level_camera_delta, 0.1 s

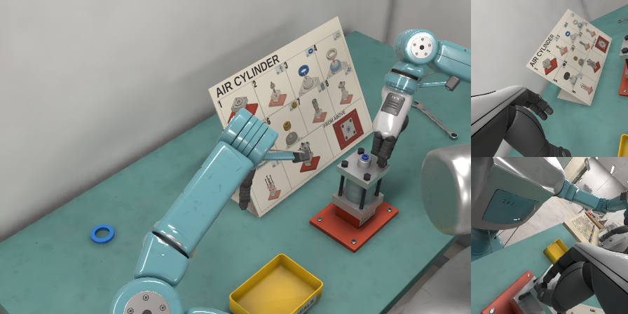R 297 832 950, 0 100 0, -55 0 -84, 4, tips 15 35 123, 17 61 125, 7 45 62. L 6 775 807, 0 100 0, 27 0 -96, 63, tips 15 -8 125, 21 -86 126, 4 -86 126. Base. Camera 1005, 0 66 75, 100 0 0

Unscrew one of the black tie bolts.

R500487499500550500499t500500500i500498499m500500500 L501499500500500500501t500500500i500500500m500501499 B500500500
